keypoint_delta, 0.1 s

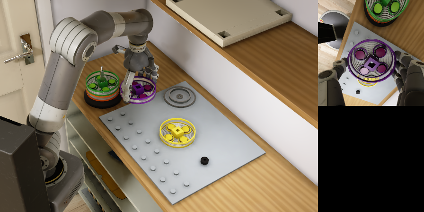R -38 1121 1355, 1 100 0, 49 0 87, 130, tips 0 -75 177, 30 72 180, 0 78 178, -30 72 179. Base. Camera 1283, 3 67 74, 100 -4 0

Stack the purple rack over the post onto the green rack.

R455482512501500515491501487t500516502i500496501m500485502r500494501 B500500500
